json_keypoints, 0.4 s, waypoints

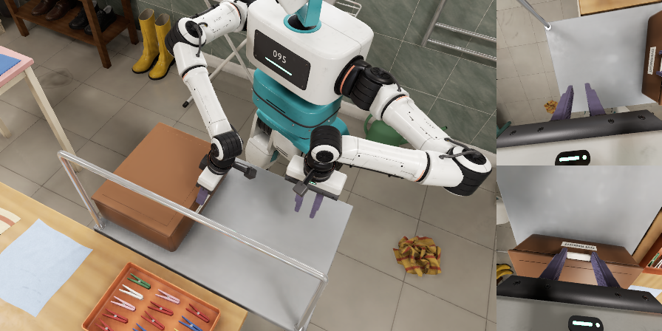R 458 35 113, 9 -25 -96, 94 33 0, 60. L 346 307 221, 0 0 -100, 34 -94 0, 30. Base. Camera 829 547 1066, -44 -42 -79, -72 69 4
{"right": {"points": [446.4, 65.9, 228.5, 420.0, 22.0, 112.9, 495.4, 48.6, 113.2]}, "left": {"points": [346.9, 306.9, 341.4, 354.8, 283.5, 221.3, 338.0, 330.2, 221.4]}, "base": [0.0, 0.0, 0.000]}

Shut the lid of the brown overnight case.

{"right": {"points": [446.2, 65.1, 224.2, 422.7, 22.8, 108.3, 492.7, 47.6, 108.8]}, "left": {"points": [347.0, 306.8, 341.9, 354.9, 283.5, 221.9, 338.1, 330.2, 222.0]}, "base": [-0.1, 0.0, 0.000]}
